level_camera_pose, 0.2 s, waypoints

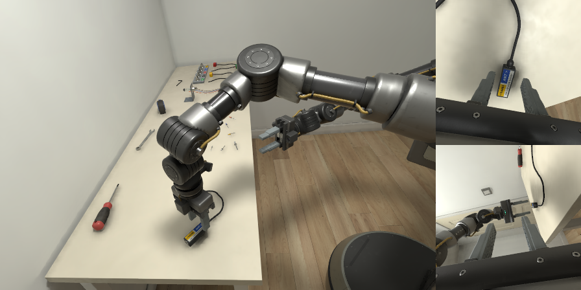R 91 481 655, -85 0 -53, 0 100 0, 45. L -124 555 425, 0 100 0, 73 0 -68, 45. Camera 606, -7 58 81, 99 13 0
R523620414415500447500600500045 L469639356500600500573500432045

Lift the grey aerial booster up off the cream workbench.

R523620414415501447500600502045 L468646357500600500574500433031
